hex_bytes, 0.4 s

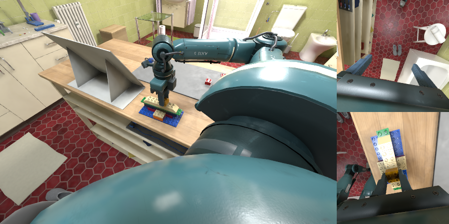R -19 372 385, -1 100 0, 43 0 90, 31. L -592 144 134, 0 100 0, -46 0 -89, 110. Base. Head -48 49. Camera 462, 0 76 65, 100 0 0

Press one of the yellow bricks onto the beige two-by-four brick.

7F480584D80A7F47FCFF9800800800800800800000800800800800800
